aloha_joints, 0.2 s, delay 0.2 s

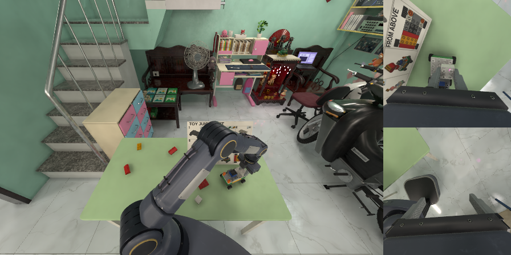R joints 10 -17 -27 115 -25 69 -24, 221 -441 1014, 0 1 -100, -10 -99 -1, 110. L joints -38 67 -11 69 -8 55 -5, 510 -90 820, -1 0 -100, -67 -74 1, 31. Torso joints 486. Base. Camera 48 32 1506, 67 30 -68, 40 -91 0
[-0.655, 1.176, -0.193, 1.210, -0.135, 0.958, -0.079, 0.28, 0.172, -0.293, -0.465, 2.005, -0.431, 1.213, -0.415, 1.00, 0.486, 0.000, 0.000, 0.000]

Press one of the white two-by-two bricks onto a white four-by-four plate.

[-0.632, 1.177, -0.217, 1.247, -0.129, 0.909, -0.144, 0.18, 0.172, -0.293, -0.465, 2.003, -0.431, 1.215, -0.415, 1.00, 0.485, 0.000, 0.000, 0.000]
